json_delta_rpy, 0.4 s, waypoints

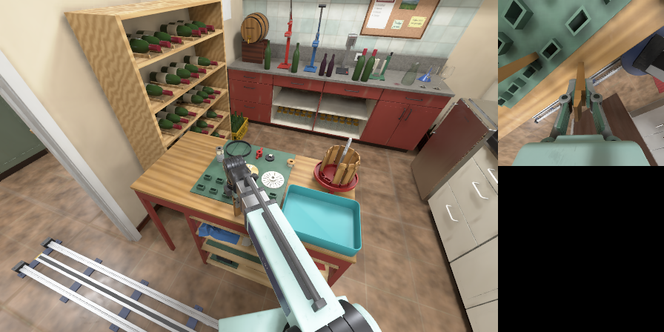R 573 129 97, 1 0 -100, -91 -40 -1, 13. Base. Camera 37 157 828, 72 -11 -69, -15 -99 0

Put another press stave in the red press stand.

{"arm": {"position": {"x": 3.5, "y": -21.5, "z": 85.7}, "rotation": {"roll": 0.0, "pitch": -0.1, "yaw": -3.8}, "grip": 0.00}, "base": {"forward": 0.1, "left": 0.2, "turn_left": 0.0}}
